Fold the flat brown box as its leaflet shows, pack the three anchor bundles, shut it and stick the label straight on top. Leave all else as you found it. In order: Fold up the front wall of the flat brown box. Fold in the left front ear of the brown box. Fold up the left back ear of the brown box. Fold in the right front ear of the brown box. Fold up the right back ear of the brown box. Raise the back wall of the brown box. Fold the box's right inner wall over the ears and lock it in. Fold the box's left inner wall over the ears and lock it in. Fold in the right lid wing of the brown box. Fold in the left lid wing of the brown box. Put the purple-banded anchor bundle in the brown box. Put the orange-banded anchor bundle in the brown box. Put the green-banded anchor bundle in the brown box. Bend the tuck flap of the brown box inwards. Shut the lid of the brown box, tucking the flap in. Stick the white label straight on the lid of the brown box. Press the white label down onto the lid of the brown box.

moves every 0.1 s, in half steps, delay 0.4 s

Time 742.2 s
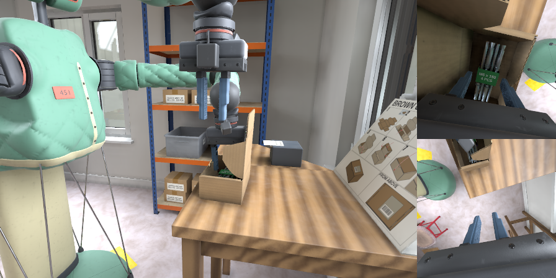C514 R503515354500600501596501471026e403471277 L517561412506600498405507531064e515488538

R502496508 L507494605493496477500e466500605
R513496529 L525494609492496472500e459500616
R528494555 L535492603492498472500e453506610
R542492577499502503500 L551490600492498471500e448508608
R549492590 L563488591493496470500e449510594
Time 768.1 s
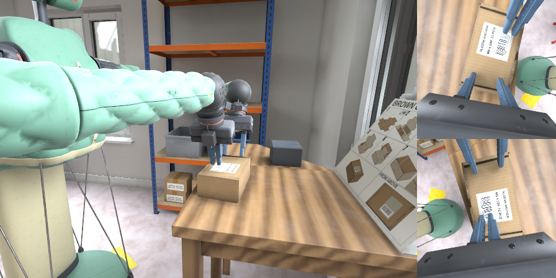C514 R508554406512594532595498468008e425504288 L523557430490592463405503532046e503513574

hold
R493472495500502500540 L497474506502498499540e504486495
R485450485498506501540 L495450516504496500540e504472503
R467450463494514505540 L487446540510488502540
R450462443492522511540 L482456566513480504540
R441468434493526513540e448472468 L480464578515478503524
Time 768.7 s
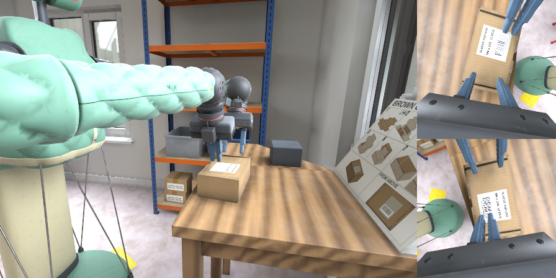C514 R508553406512594532595498468008e425503288 L522555430490592463405503532046e503512574

R440472432490526512540 L479466581517478502500
R444474435490524512536 L479468576518478504500e481470537
R449476436492524511500 L482470570516478505500e482468534
R458482450494520510500 L486476557513484503500e485482523
R468486465495514507500 L488480542510488502500e489494514
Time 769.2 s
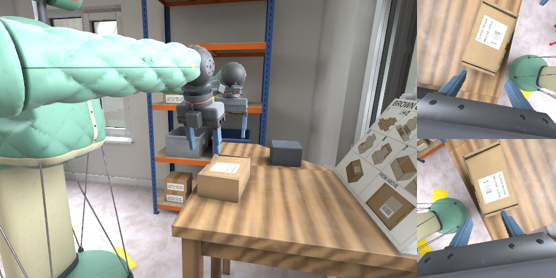C514 R498542395511596526589502454074e415495281 L519543443493595471402499519086e499503582

R481490481496506505500e493496495 L494488523e497494506
Re505510502
R500498500
hold
L496498502
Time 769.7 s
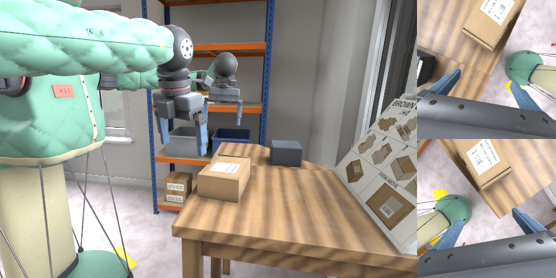C514 R485536380507598517577506437110e401489274 L515536460494598482400494501110e494496593

hold
L496496502
R496498502 L496496500
hold
L498498501
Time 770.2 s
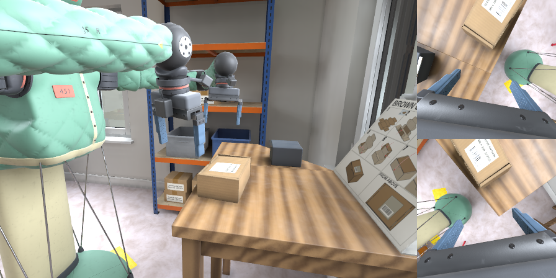C514 R485536379506598517577506437110e400490274 L515536461494598483400494501110e493496593

hold
hold
hold
hold
hold
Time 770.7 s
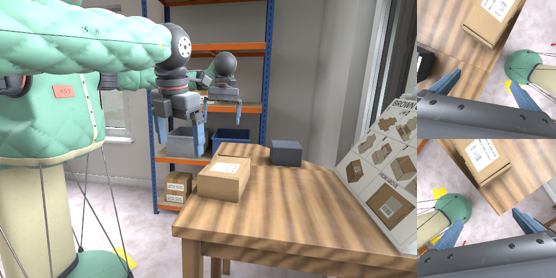C514 R485536379506598517577506437110e400490274 L514536461494598483400494501110e493495593

hold
hold
hold
hold
hold
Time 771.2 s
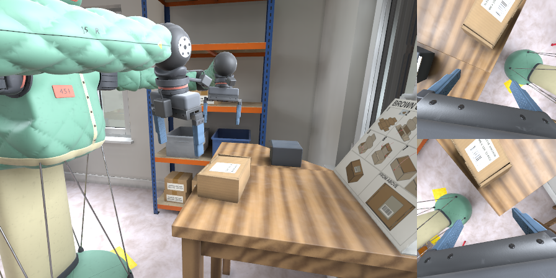C514 R485536379506598517577506437110e400490274 L514536461494598483400494501110e493496593

done
